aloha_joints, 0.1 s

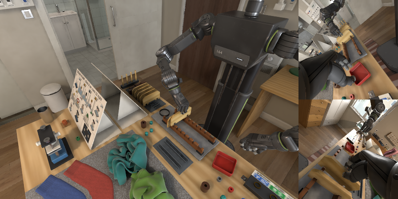R joints 44 33 -63 102 76 -63 -37, 406 -17 132, 0 4 -100, -1 100 4, 3, tips 13 30 104, 20 46 105, 4 45 105, -9 36 47, -17 33 46. L joints 94 81 -122 105 124 -47 -77, 375 329 160, 1 0 -100, -21 98 0, 24, tips 13 -21 104, 20 -58 106, 5 -57 105, -8 -34 55, -18 -32 50. Torso joints 817. Base. Camera 907 366 734, -45 -62 -65, -80 60 -2
[1.640, 1.414, -2.127, 1.831, 2.160, -0.819, -1.340, 0.30, 0.013, -0.021, 0.104, 0.020, -0.058, 0.106, 0.005, -0.057, 0.105, -0.008, -0.034, 0.055, -0.018, -0.032, 0.050, 0.760, 0.576, -1.099, 1.778, 1.328, -1.100, -0.642, 0.04, 0.013, 0.030, 0.104, 0.020, 0.046, 0.105, 0.004, 0.045, 0.105, -0.009, 0.036, 0.047, -0.017, 0.033, 0.046, 0.817, 0.000, 0.000, 0.000]

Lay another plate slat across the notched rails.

[1.640, 1.414, -2.127, 1.831, 2.161, -0.819, -1.341, 0.30, 0.013, -0.021, 0.104, 0.020, -0.058, 0.106, 0.005, -0.057, 0.105, -0.008, -0.034, 0.055, -0.017, -0.032, 0.050, 0.763, 0.567, -1.099, 1.755, 1.356, -1.107, -0.684, 0.00, 0.014, 0.047, 0.098, 0.018, 0.038, 0.102, 0.004, 0.037, 0.101, -0.009, 0.036, 0.047, -0.017, 0.033, 0.046, 0.817, 0.000, 0.000, 0.000]
